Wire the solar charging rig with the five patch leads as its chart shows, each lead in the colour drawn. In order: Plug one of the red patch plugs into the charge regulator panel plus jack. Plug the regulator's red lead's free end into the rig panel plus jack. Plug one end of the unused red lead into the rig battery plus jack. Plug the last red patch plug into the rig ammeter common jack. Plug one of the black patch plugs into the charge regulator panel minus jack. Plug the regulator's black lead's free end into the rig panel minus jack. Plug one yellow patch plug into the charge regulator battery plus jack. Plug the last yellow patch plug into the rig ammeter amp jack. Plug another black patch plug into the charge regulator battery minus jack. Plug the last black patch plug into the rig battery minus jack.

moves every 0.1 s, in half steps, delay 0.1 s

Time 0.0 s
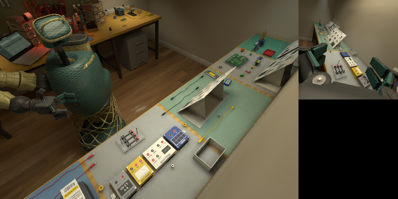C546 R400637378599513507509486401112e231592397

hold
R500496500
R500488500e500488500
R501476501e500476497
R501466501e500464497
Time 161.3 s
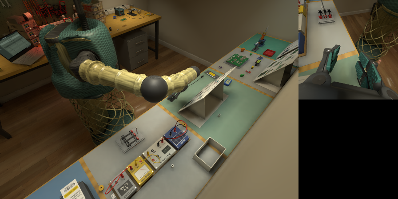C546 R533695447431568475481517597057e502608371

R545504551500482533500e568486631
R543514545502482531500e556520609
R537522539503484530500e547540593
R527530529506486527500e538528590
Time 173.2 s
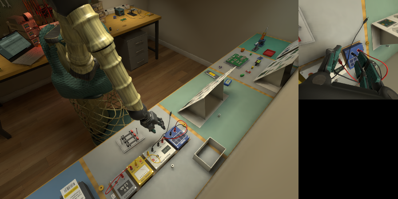C546 R508687377543587523589454509050e442525383

R521514563535504502500e541528486
R518516563535506508500
R518518563535508511500
R519518564534508512500
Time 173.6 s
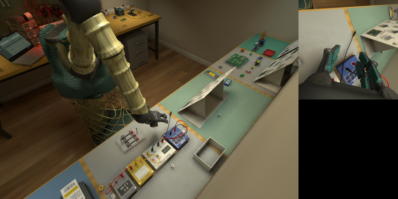C546 R513690390541580543590457493056e451531382

R522514561532506514500
R525510556534506515500e554532504
R531506553534504515500
R534506550532504514500
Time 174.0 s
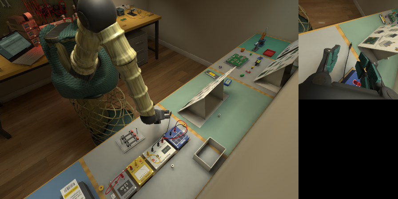C546 R517693403536571560593471479056e462537382

R534506545534504512500
R533510541534502512500
R534518536535502511500
R534530531535502511500e545576460
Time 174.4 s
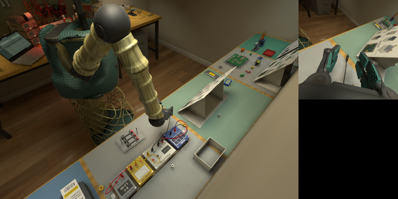C546 R524694413530558575595487472056e471546379

R524538519528502506500e541574464
R513536507518502502500e526560470
R503522503510500502500e511538476
R499508501e503514489
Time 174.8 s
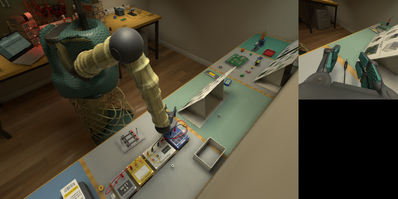C546 R530702418527543586595499470056e480561373

Re500502497
hold
hold
hold
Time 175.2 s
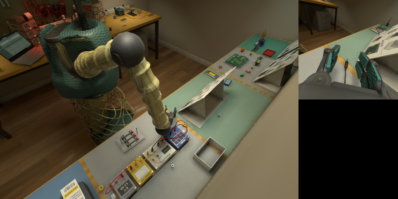C546 R530703418527542587596500470056e480563371

R503510506500506500491
R507522510500512500477
R510534513500518500500
R510542513499518499492
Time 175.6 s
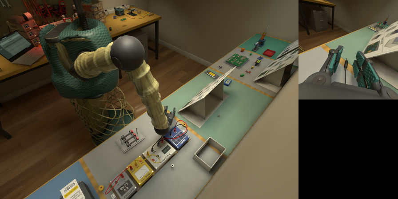C546 R531706419532542585594500465033e480565369

R505538509499514499500e506534480
R503530503e510526490
R503516503
R499508501
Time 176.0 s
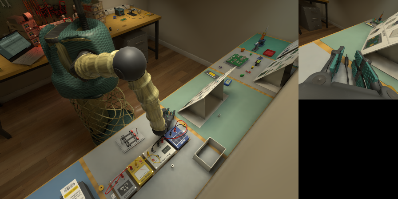C546 R532713421539542582590500457032e481572365

hold
R499508501499500501490
R499508501499500501490
R501508501499500501490
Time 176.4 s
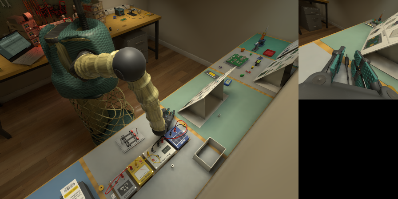C546 R532713421539542582590500457023e481573364

R501508501499500501490
R501508501499500501490
R499508501499500501486
hold
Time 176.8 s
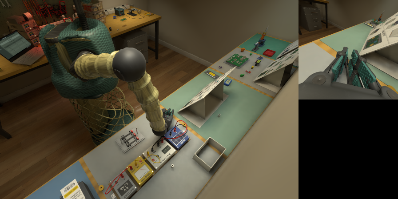C546 R532713421539541582590500457012e481573364

hold
hold
hold
hold
R496484498492500500500
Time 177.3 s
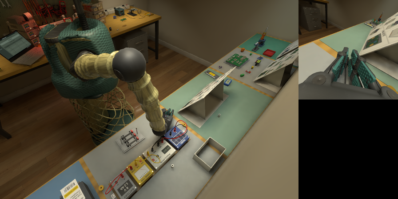C546 R532713421539541582590499457011e481573364

R492462491485500495500
R484448477476504487500
R476452463471506481500e435432495
R468468448469508479500e431446485
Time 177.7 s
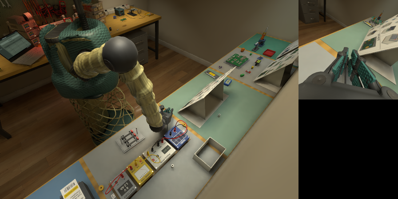C546 R530705417544549575589487456011e475563365

R466484441469506479500e430464475
R462492437469506479500e430478470
R458496435469504479500e434482471
R455498435468500481500e440484477
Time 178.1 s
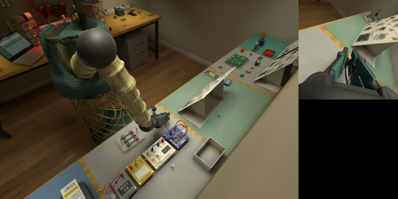C546 R522702403557556560582463457011e459555360

R452500435467498482500e447482484
R450498435465494483500e456478495
R447496435465492486500e462474503
R442496433465490489500e469472510
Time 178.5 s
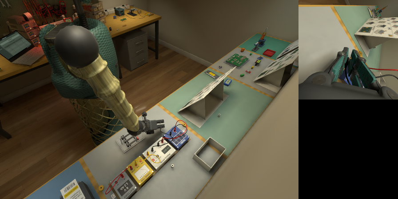C546 R512702389563561548577443471011e447551356

R438494432465488492500e474470516
R433492429465486495500e477466522
R429490427466484496500e491464531
R423486427467484500500e528464553
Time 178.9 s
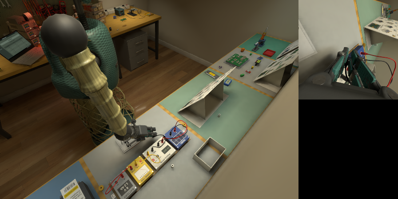C546 R497700373564568537574433495011e440544359

R421484428470486503500e534466556
R420482430472486505500e514472541
R417482430473488506500e501474530
R416484428474490511500e509478530
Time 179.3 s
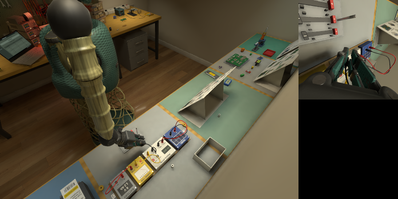C546 R480697357559576527574435518011e443537368

R416484431471490513500e547490544
R418486434470490515500e555494544
R421490437468490516500e533494529
R428496441467490517500
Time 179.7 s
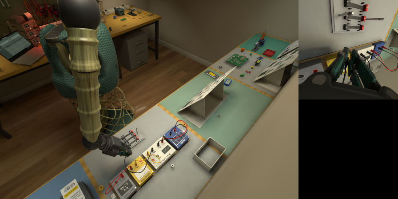C546 R462694342551585514577448536011e449534375

R436500447466490519500
R449504455466490519500
R457506458466490519500e515502510
R466508455466490516500e527508508
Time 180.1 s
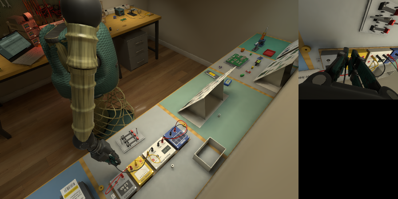C546 R449694330540592495579469553011e450533378

R476510451466490516500
R492512447467490517500
R506514445470490515500
R514510454479492509500
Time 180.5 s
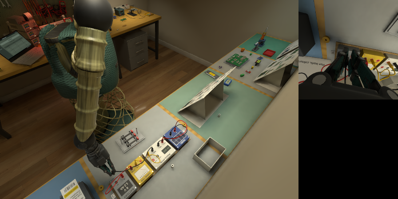C546 R445697319530592475577492564011e458536379

R515506466487496507500
R510502485
hold
R501498501499500499500
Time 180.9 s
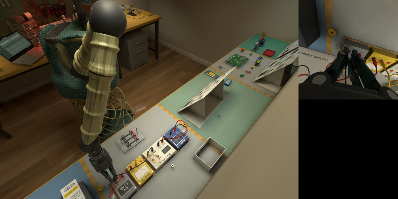C546 R447698313527591468575500566011e467542381

hold
hold
hold
hold
R500504503
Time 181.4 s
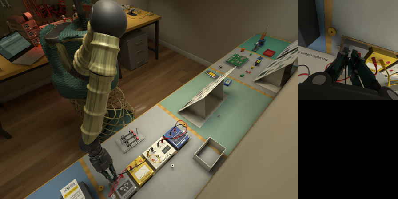C546 R448698313528591468575500566011e468542381

R500508503
R500512503503500500500
R499514501
R499514501
